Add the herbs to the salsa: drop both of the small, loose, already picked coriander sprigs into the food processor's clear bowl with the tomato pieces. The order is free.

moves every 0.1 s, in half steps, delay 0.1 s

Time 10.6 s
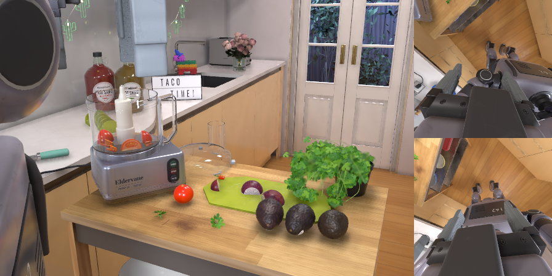C519 R483518355500600501532501405094e467494290 L440525410501600500532500405094e379505426

hold
L506508506500498500500
L517518517500492500500e514508527
L530534532500484500500e528518550
L543548544500476500493e531520553
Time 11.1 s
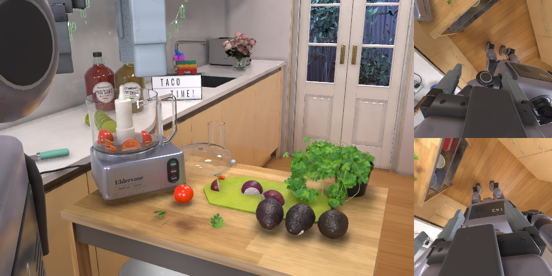C519 R483519355500600501532501405094e467494290 L445530415501600500540500408087e382507431

L553558554500468500500e528514537
L558564558500460500494e525506523
L559568560500454500500e526502514
L560568562500450500494
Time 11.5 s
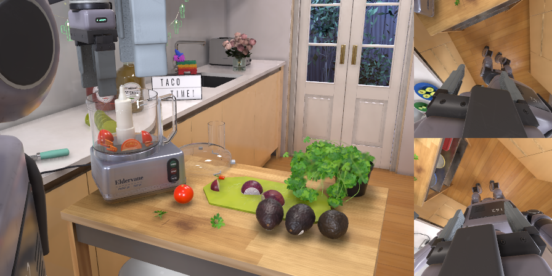C519 R483518354500600501532501405094e467494290 L456541426500600500562500422081e388509437

L560566562502446499500e540506522
L560566562502444499494e543510527
L560568564502442499500e549514532
L560568564500440500495e552514528
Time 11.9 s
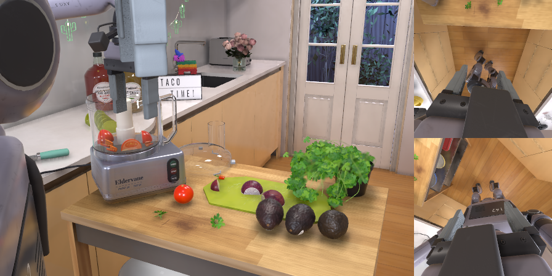C519 R483518355500600501532501405094e467494290 L469555439500600501588500452069e398510443

L560566564500438500500e555520530
L560566564502438499496e557520525
L560566562501438497500
L560566562501440497500e561518517
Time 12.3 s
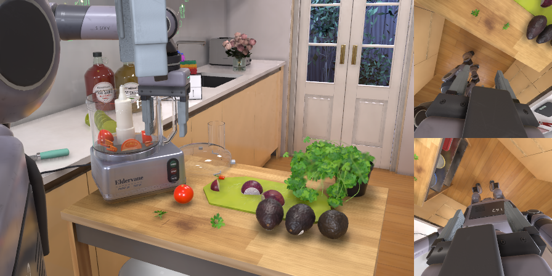C519 R483518355500600501532501405094e467494290 L482570452499600500600500496060e410514447

L560568562502442499500e565526517
L559572560502444499500e567530517
L555578555502448499500e562540519
L549582549501452497500e559542518
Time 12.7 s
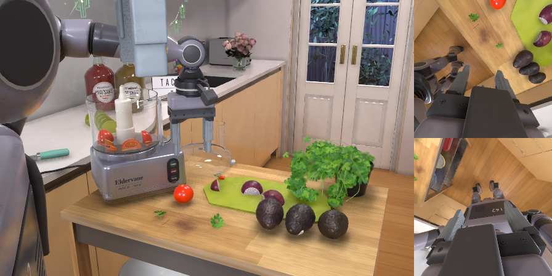C519 R483519355500600501532501405094e467494290 L495587466499600500592501540060e424521451

L540588543501458497500
L535590534501464497500
L526588525502472499500
L519578517502482499500
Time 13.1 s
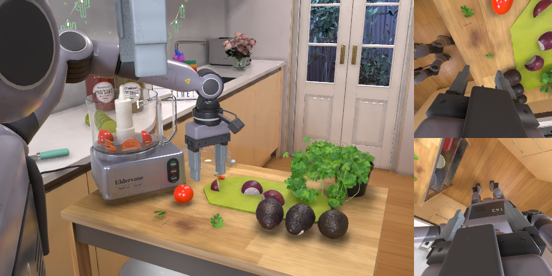C519 R484518355500600501532501405094e467494290 L501604472499600500580501559060e435529453

L510564511
L506552504499498498500
L503538503
L503524501
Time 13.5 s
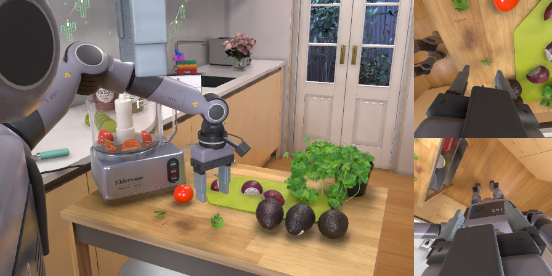C519 R483518355500600501532501405094e467494290 L503616474500600500578500563060e439534454

L500512500
hold
hold
L502502499
L506514500
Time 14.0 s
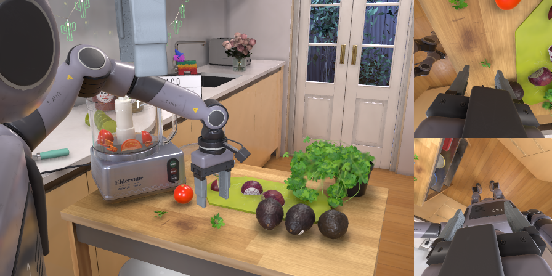C519 R483518355500600501532501405094e467494290 L503617474500600500578500562060e439535454

L511530500
L513546500
L510556499
L506554498
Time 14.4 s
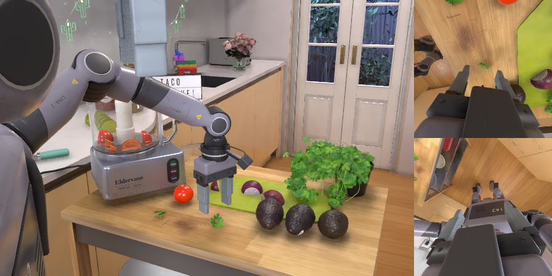C519 R483518355500600501532501405094e467494290 L505626474500600500578500562060e444540454

L500548500
L500534500
L500522500
L500510500
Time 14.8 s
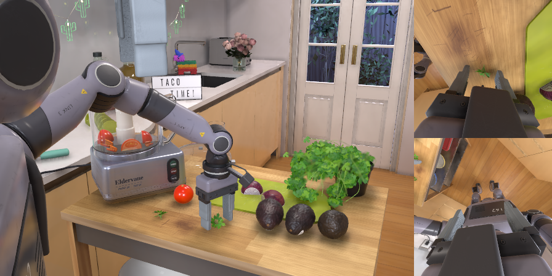C519 R483518355500600501532501405094e467494290 L506634473500600500578500562060e446544454

hold
hold
L500500500500500500476
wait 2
L500502500
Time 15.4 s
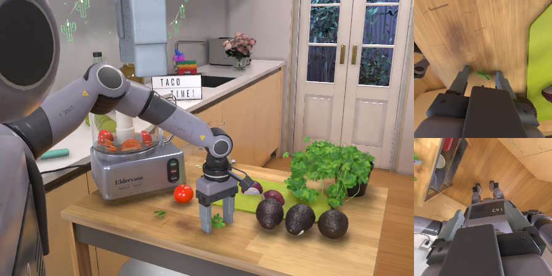C519 R483518355500600501532501405094e467494290 L506635473500600500578500562060e446544454

hold
hold
hold
hold
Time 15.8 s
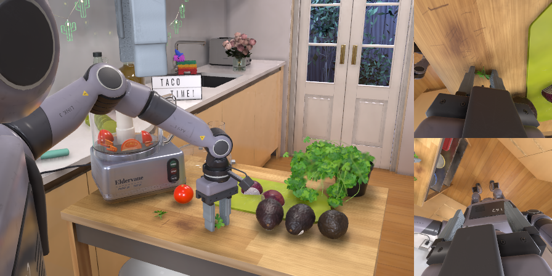C519 R483518355500600501532501405094e467494290 L506635473500600500578500562037e446544454

L500488500
L500472500
L497450503
L492432507
L483416517503500501500
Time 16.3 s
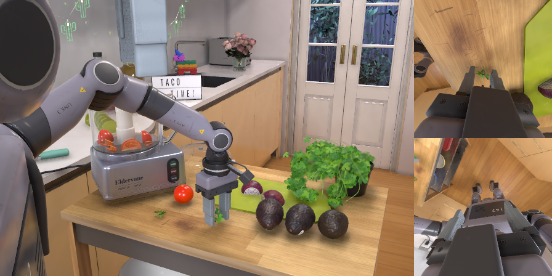C519 R484518355499600501532501405094e467494290 L505627474500600500578500562036e443539454

L474408524503500503500
L463406534504500505500
L453410542506500506500
L448414546509500507500
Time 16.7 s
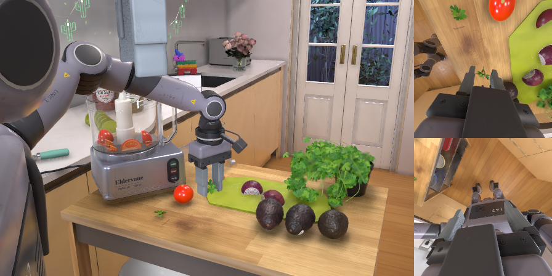C519 R484518355499600501532501405094e467494290 L499608480498600503578500562036e434530454

L445418549510500509500
L444418551510500509500
L446420551510500509500
L444420551512500509500
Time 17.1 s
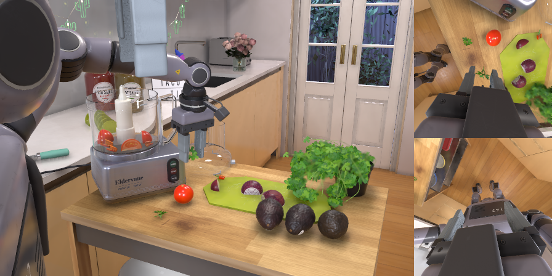C519 R483518355499600501532501405094e467494290 L485588492492599510578500562036e426525454

L444418551512500511500
L444418551512500511500
L442420552510500511500
L440422553510500509500
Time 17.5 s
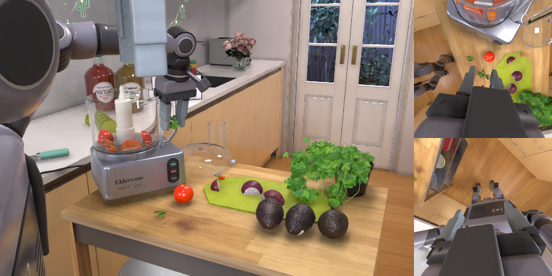C519 R483518355499600501532501405094e467494290 L475573501486597518578500562036e422521452

L439426555510500509500
L436432558509500507500
L433444562509500507500
L429476563506500506500
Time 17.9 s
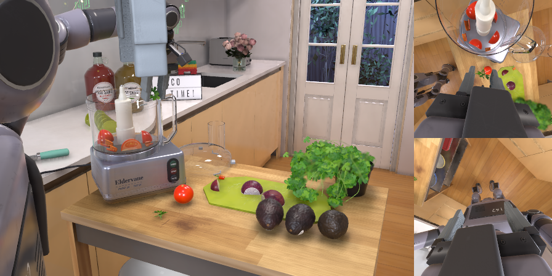C519 R483518355499600501532501405094e467494290 L459556515480595525578500562036e421520451

L431510558
L451538541503500501500
L476550521
L492544507
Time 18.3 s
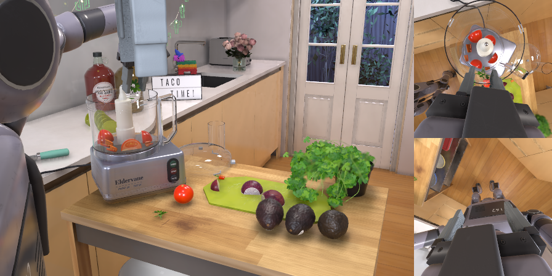C519 R483518355500600501532501405094e467494290 L449562524479594527578500562036e416523454

L499528503
L500512500
L500504500
hold
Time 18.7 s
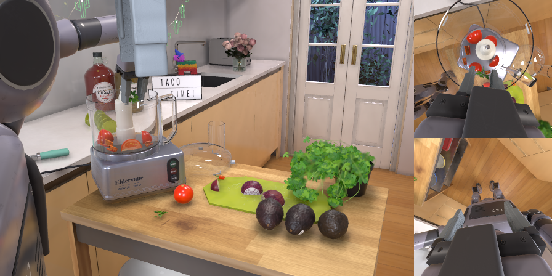C519 R483518355499600501532501405094e467494290 L449566524479594527578500562036e414524455

hold
L500500500500500500511
hold
hold
hold
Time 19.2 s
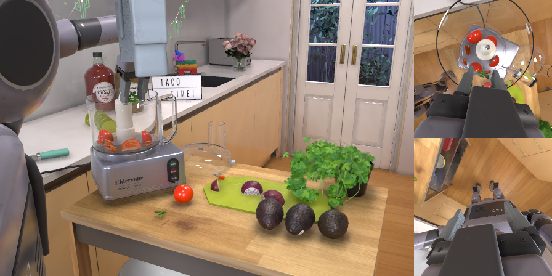C519 R483518355500600501532501405094e467494290 L449566524479594527578500562047e414524455

hold
hold
hold
L501480497
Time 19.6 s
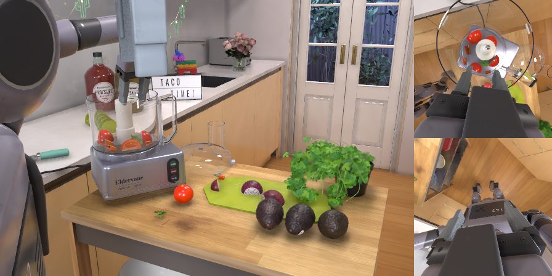C519 R483518355500600501532501405094e467494290 L449566524479594527578500562047e414524455

L505458490
L513446466498502501500
L523450439495504498500
L532478415492506494500e462476483
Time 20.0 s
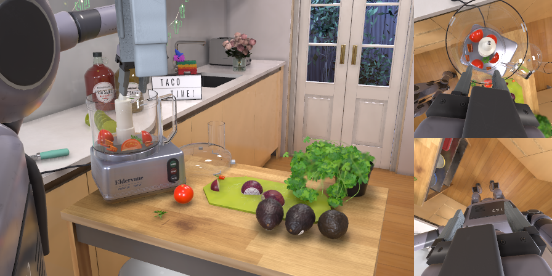C519 R484518355499600501532501405094e467494290 L451556517480595526579500561047e414519452

L536516403489508493506
L535556412487512492500
L533584425484512491511
L530600441482512490500
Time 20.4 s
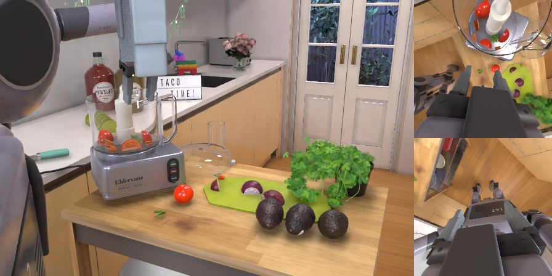C519 R483518354499600501532501405094e467494290 L458565499487597519584501555058e404519452

L527608450482514490500
L523610456483514489500
L520610459484514491500
L518610466484512491500
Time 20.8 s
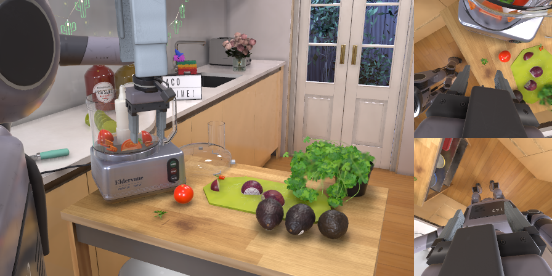C519 R483518355499600501532501405094e467494290 L463588490495600508589501546058e400529457

L514608474487510492500
L510598480489508493500
L505586485494506496500
L504570492497504497500
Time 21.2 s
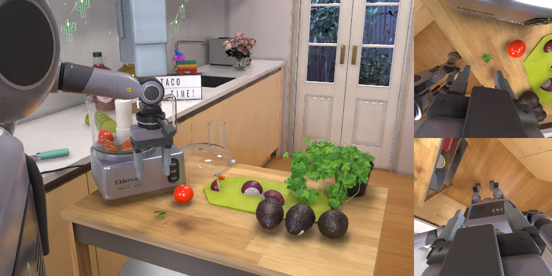C519 R483518355500600501532501405094e467494290 L466609485499600500591500541058e400538462

L501552497
L502534499
L500520500
L500510500
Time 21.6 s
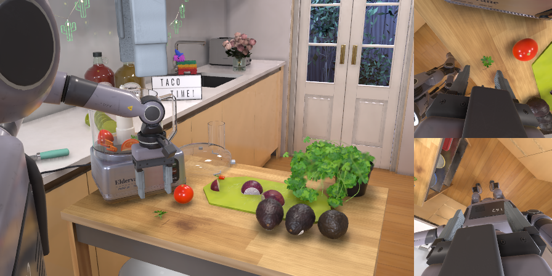C519 R483518355500600501532501405094e467494290 L466618485500600500592500540058e401541463

hold
hold
hold
L505512507
L509528514
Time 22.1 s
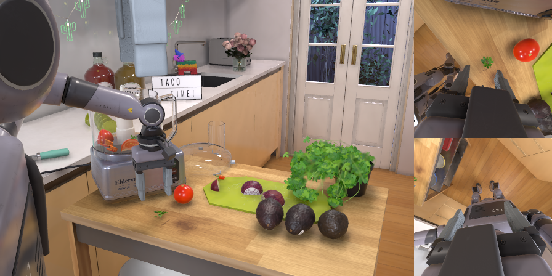C519 R483518355500600501532501405094e467494290 L466618485500600500592500540058e402542463

L509544514
L506552513
L503550508
L501544502
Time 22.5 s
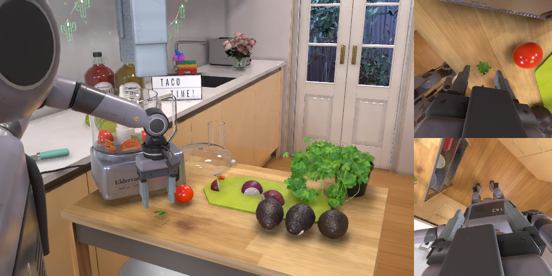C519 R483518355500600501532501405094e467494290 L468629488500600500592500540058e407544464

L500532500
L500522500
hold
hold
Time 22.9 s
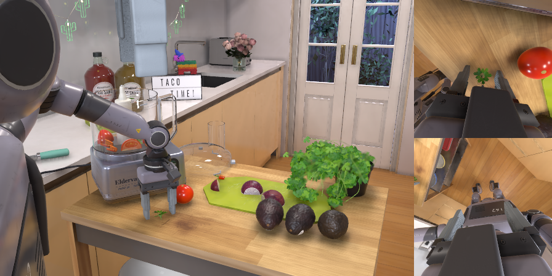C519 R483518355500600501532501405094e467494290 L468634488500600500592500540058e409546465

L500500500
L500502500500500500482
hold
hold
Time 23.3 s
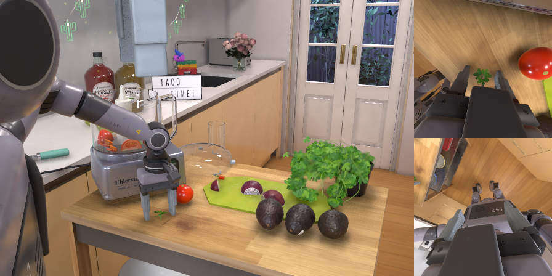C519 R483518355500600501532501405094e467494290 L468634488500600500592500540058e409546465

hold
hold
hold
hold
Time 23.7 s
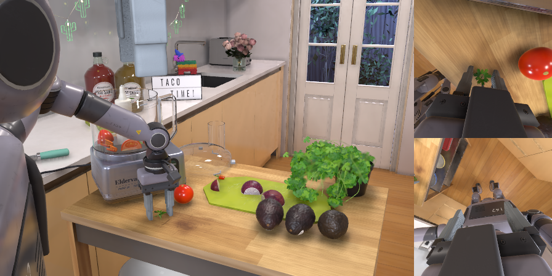C519 R483518355499600501532501405094e467494290 L468634488500600500592500540042e409546465

hold
L500500500500500500497
hold
hold
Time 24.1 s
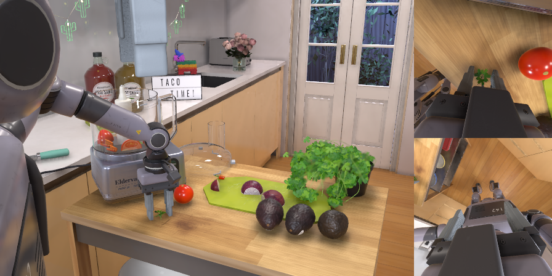C519 R483518355499600501532501405094e467494290 L468634488500600500592500540039e409546465

L500492500
L500490500
hold
hold
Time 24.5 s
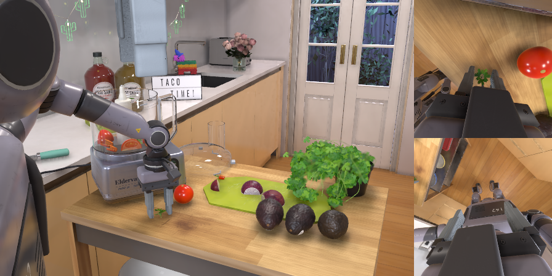C519 R483518355500600501532501405094e467494290 L468633488500600500592500540039e408545465

L500488500
L501470502
L499446503
L498428505
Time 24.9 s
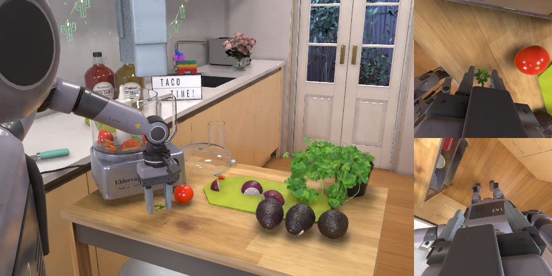C519 R483518355499600501532501405094e467494290 L468627488500600500592500540039e406544464

L496420508503500501500
L496420508
L496438506
L498462505501500502500
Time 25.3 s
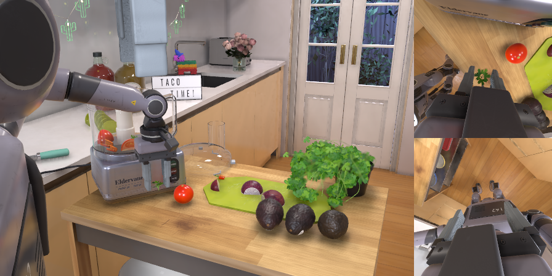C519 R483518354499600501532501405094e467494290 L467611489500600501592499540039e402539462

L499484503
hold
hold
hold
L501488502
